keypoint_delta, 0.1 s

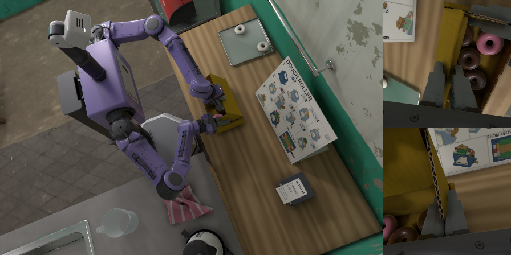R -62 1293 454, 89 34 30, 31 2 -95, 6. L -81 1212 529, 35 93 13, -87 37 -33, 14. Base. Camera 1410, -17 94 31, 98 18 0

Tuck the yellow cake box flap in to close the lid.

R500500500495500515505501485 L502503501502498501495502499 B500500500
